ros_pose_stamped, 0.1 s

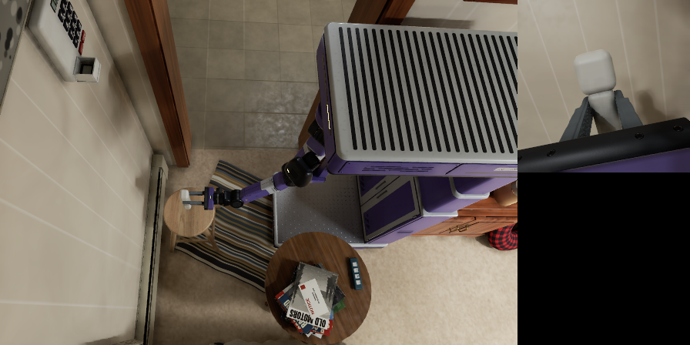R 903 100 708, 100 0 0, 0 -100 0, 35. Camera 697 647 2499, -9 -36 -93, -100 2 9
pose: {position: {x: 0.9030, y: 0.1001, z: 0.7082}, orientation: {x: 0.707, y: -0.001, z: 0.707, w: 0.000}}
gripper: {position: 0.0353}

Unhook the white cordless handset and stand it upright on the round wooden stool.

pose: {position: {x: 0.9034, y: 0.1004, z: 0.6849}, orientation: {x: 0.707, y: -0.001, z: 0.707, w: 0.000}}
gripper: {position: 0.0000}
